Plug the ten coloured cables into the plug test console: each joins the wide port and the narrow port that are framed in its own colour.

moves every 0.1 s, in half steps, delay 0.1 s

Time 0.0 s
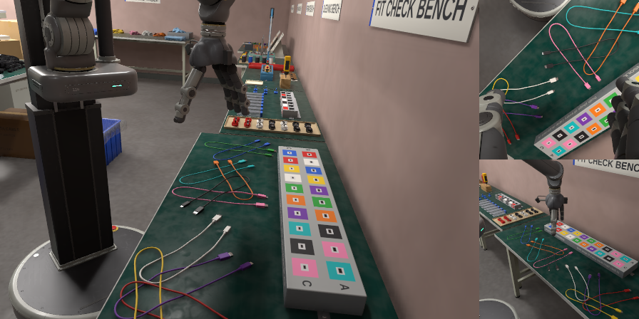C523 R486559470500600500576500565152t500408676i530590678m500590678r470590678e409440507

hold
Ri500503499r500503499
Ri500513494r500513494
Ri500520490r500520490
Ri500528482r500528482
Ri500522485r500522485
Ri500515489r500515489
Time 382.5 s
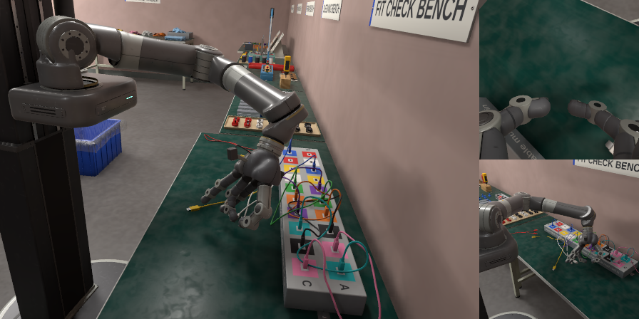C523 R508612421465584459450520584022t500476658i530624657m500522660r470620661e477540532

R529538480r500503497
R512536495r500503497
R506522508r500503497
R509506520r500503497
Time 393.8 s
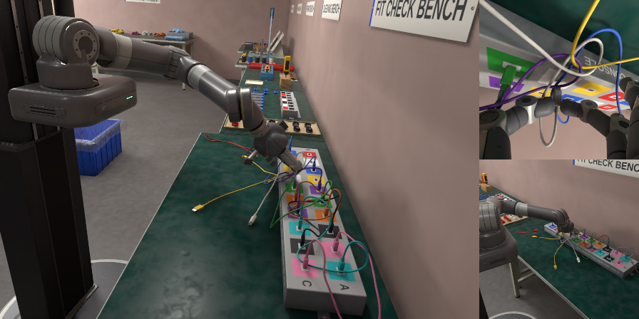C523 R548609500563573527461501592006t500482661i530594677m500511660r470594677e447546561

hold
hold
hold
hold
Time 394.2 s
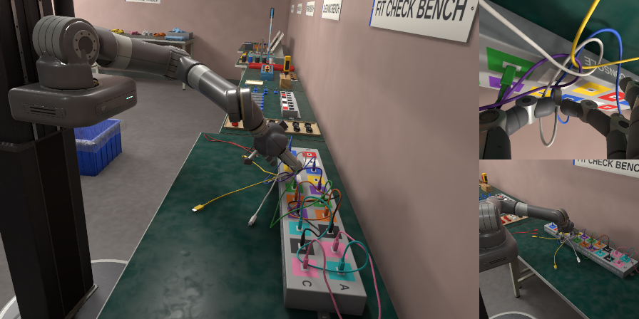C523 R548609500563573527461501592006t500482660i530594677m500511660r470594677e447546561

hold
hold
hold
hold
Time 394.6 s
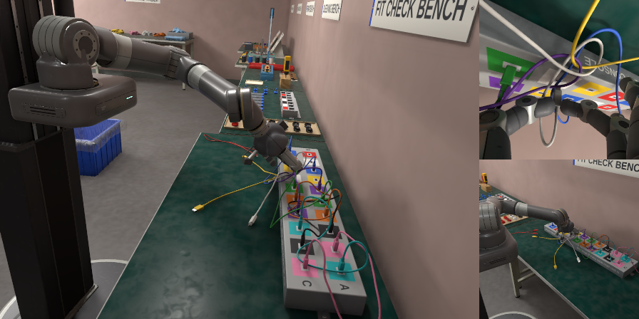C523 R548609500563573527461501592006t500482660i530594677m500511660r470594677e447546561

Rm500474483
Rt500519487m500475484
Rt500518488i500499500m500477485
Rt500516489m500479487r500499500
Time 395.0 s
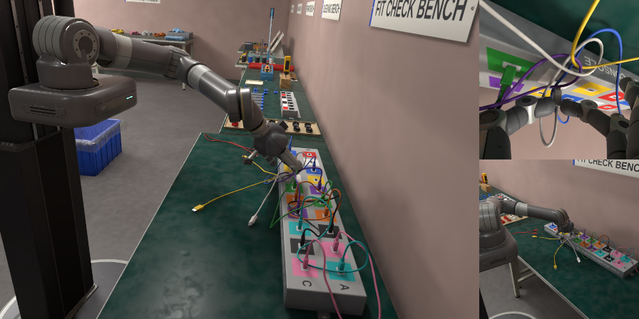C523 R548609500563573527461501592006t500482660i530594677m500511660r470594677e447546561

R500486500502500500500t500513491m500483490
R498466498502504500500t500514491m500482490e500480504
R498468498506514502500t500513492m500484491
R498486498510528503500t500509494i500499501m500489495r500499501e489448517
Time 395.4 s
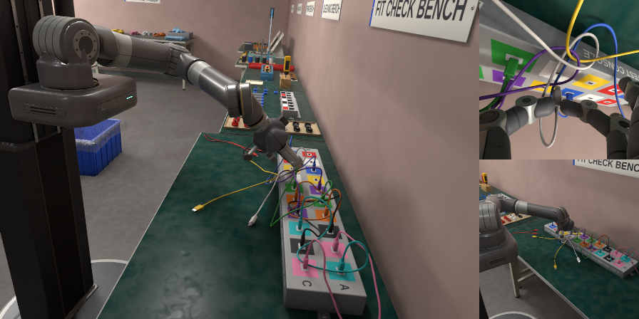C523 R548604500564572526463499593006t500482660i530593677m500511660r470593677e447544561

R500510500510528505500i500500501m500488494r500501500e495436514
R498530500506518504500t500511493i500501500m500487493e506450502
R498530498m500485491e506472500
R500514500500502500500t500508495m500489495
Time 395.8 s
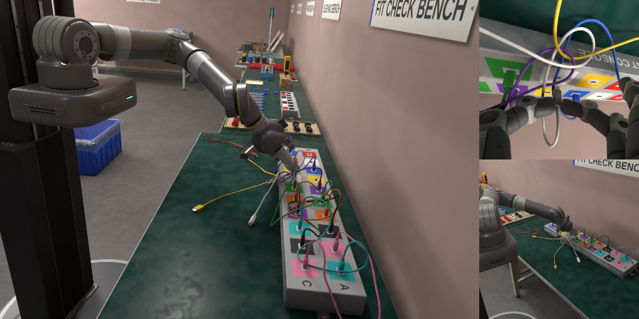C523 R548608500566573520479492597006t500483660i530593677m500512661r470593677e446533563

R500502500
hold
Rm500490494
hold
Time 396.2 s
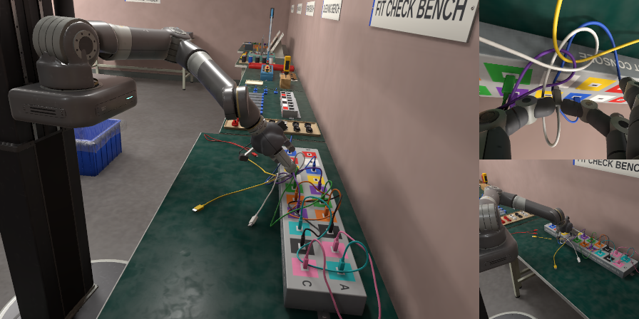C523 R548608499566573520479492598006t500483660i530594677m500512662r470593677e447531563

hold
hold
R500496500
R500480500t500510494i500501499m500486492r500502499e506464498
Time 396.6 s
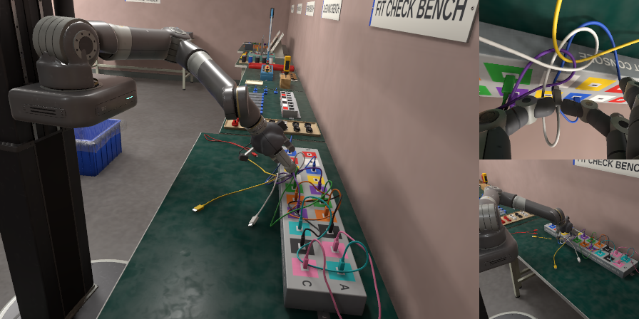C523 R548608500566573520479492598006t500483660i530594677m500512661r470593677e447531563

R500468500500496502500t500511494
R500478500502486504500t500512493m500484491
R502496498504476506500t500511493m500485491e552466461
R504516498504482504500t500512492m500483490
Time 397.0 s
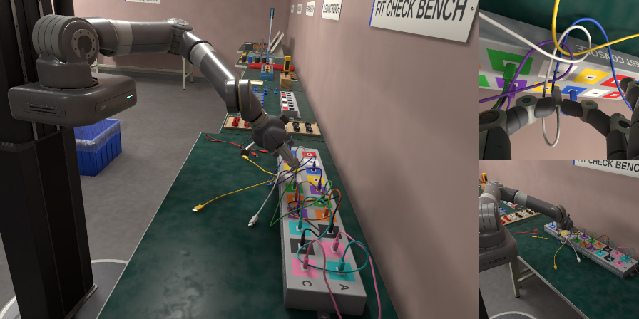C523 R548604500563574525473491596006t500483660i530595676m500512661r470595676e450524561

R502528498502492502500t500514491m500480488
R498520502502496500500t500516490m500478486
Rt500517489m500476484
Rt500519488m500474482
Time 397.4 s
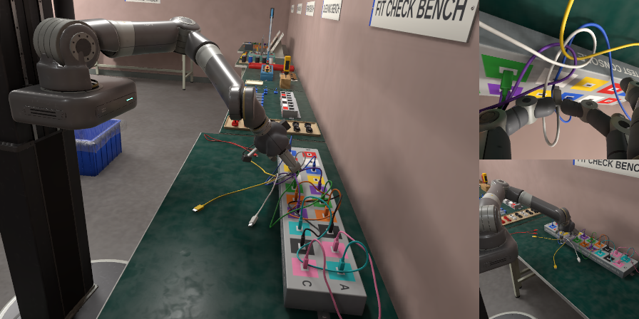C523 R548608500560574530466489593006t500483660i530595676m500512661r470595676e456523557

R500502500t500520487m500473481
hold
Rt500520486m500472481
hold
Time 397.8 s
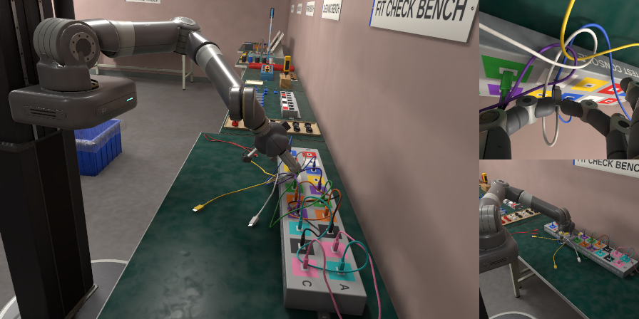C523 R548608500560574530466489594005t500483661i530595676m500512661r470595676e456523557

R500502500500502500500
R502506500498506500500
R500508502494508500500
R500508504494510498500
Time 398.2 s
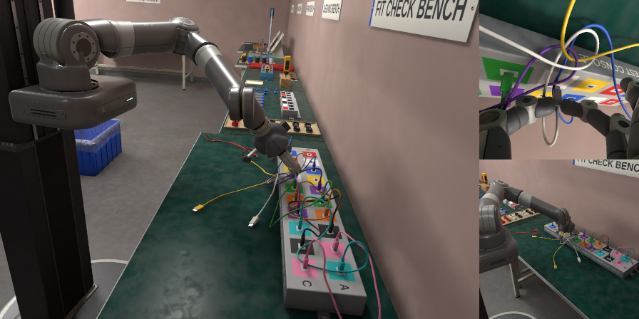C523 R548609500561574527469491595005t500483661i530595676m500512661r470595676e455523557

R500508504494510498500
R500506500
R500506500t500517489i500498501m500477485r500498501
R502506498500502500500t500513491i500495502m500482489r500495502
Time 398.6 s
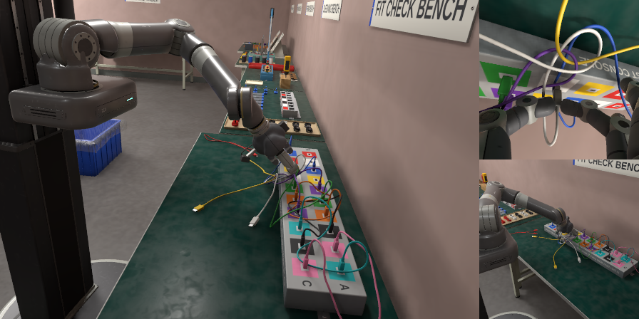C523 R548610500563575521474494596005t500483661i530595676m500512661r470595676e451525561

R500506500t500511493i500496502m500485492r500496502
R500506500t500513492i500499501m500483490r500499500
R500506498t500515491i500502500m500480488r500502499
Rt500516489i500502499m500478486
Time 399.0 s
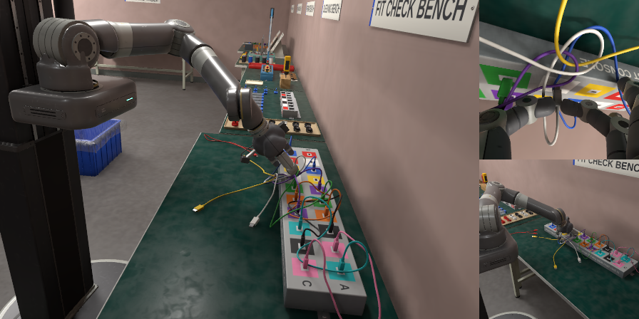C523 R548611500563575521475495597006t500483660i530592677m500512661r470591677e450525561

R500506500t500518488m500475484r500502499
Rt500519487m500473482
Rt500520486m500472481
Rr500501500
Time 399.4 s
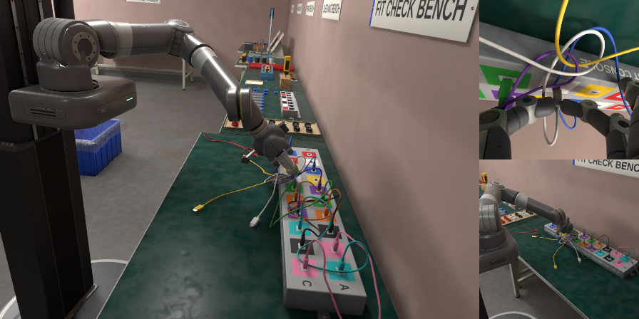C523 R548611500563575521475495597006t500483661i530594676m500512661r470594676e450525561

Rt500519487m500473482
R500506500m500475483e502510500
R500510500t500518488m500476484
R500512500t500517489m500476485
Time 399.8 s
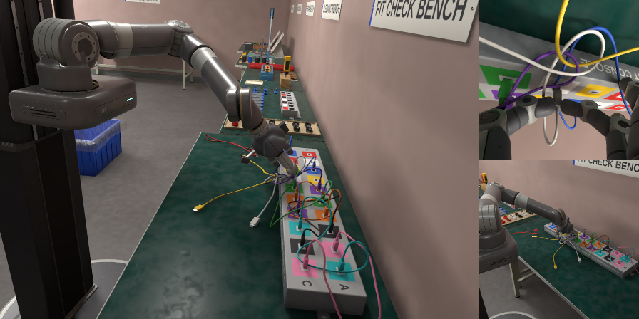C523 R548611500563575521475495597006t500483660i530594676m500512661r470595676e450526561

R498514500m500477486
R498514500
R500516500t500516489m500478486
hold
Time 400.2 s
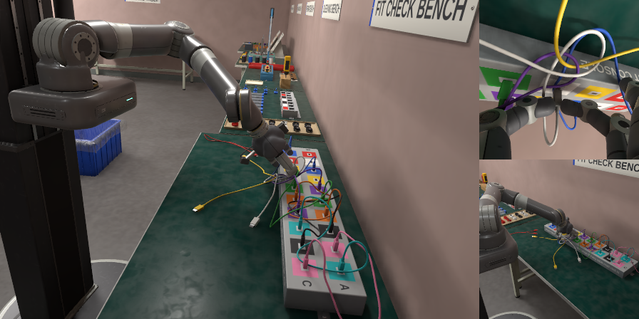C523 R548612500563575520475495597006t500483660i530594676m500512661r470595676e450527561

hold
Rt500516490
hold
R500514500t500518488i500501500m500475484r500501499
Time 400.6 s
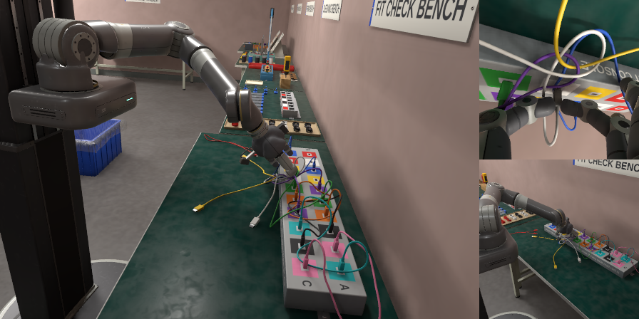C523 R548612500563575520475495597006t500483660i530595676m500512661r470595676e450527561

R500518500t500524482m500466474
R500520500502500500500t500525481m500465472
R498524500i500499500
R498526500502498500500r500499501
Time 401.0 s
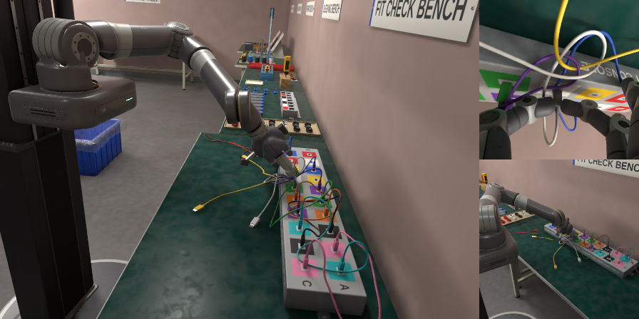C523 R548612500564574520475495597006t500483660i530596676m500512661r470595676e450527561

R498530502
R498534502
R500534502e502524498
R500526502e502522498
